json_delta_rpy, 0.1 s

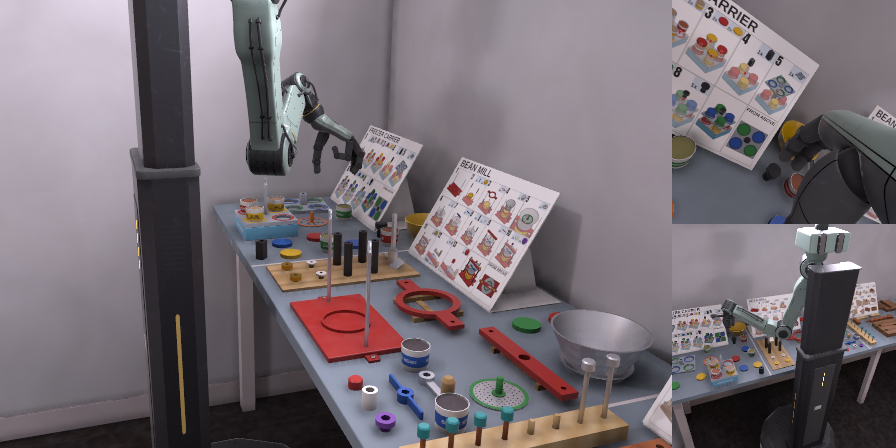R 401 389 206, -1 0 -100, 98 -19 -1, 88, tips 19 3 149, 31 110 150, 8 110 150, -13 48 79. Base. Camera -229 -1366 600, 33 90 -29, 94 -33 2

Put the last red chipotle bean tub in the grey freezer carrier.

{"arm": {"position": {"x": 16.0, "y": -17.2, "z": -5.9}, "rotation": {"roll": 0.0, "pitch": 0.0, "yaw": -4.1}, "grip": 0.77}}
